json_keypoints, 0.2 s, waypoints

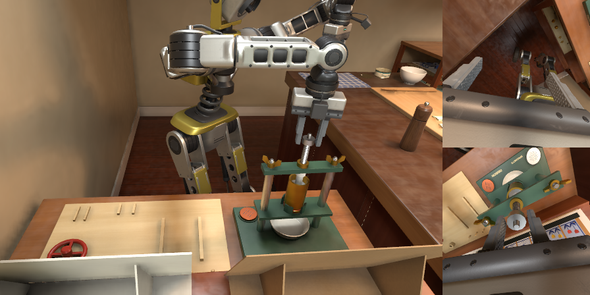R 504 -187 337, 0 1 -100, 81 58 0, 37. L 318 256 411, 0 0 -100, 0 -100 0, 110. Base. Camera 775 -802 703, -57 63 -54, 72 69 5
{"right": {"points": [503.7, -187.8, 456.9, 480.4, -203.8, 336.8, 526.8, -170.7, 337.0]}, "left": {"points": [317.9, 256.4, 530.6, 318.0, 191.3, 410.6, 317.9, 321.3, 410.5]}, "base": [0.0, 0.0, 0.000]}

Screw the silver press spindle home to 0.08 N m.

{"right": {"points": [504.2, -187.3, 456.4, 490.9, -212.4, 336.4, 516.8, -161.6, 336.5]}, "left": {"points": [317.9, 256.5, 530.7, 318.1, 191.4, 410.8, 317.9, 321.4, 410.7]}, "base": [0.0, -0.1, 0.000]}
